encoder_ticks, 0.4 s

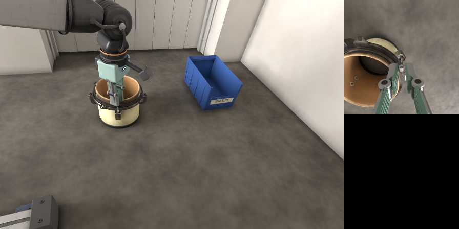R joints -21 75 247 248 0 -75 -120, 908 337 154, 0 0 -100, -63 -78 0, 13. Torso joints 142. Base. Camera 859 -141 555, 32 65 -69, 94 -32 13
1804,2899,247,248,2050,1199,688,13,142,0,0,2048

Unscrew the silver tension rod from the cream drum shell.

1804,2898,247,248,2048,1200,1168,13,142,0,0,2048
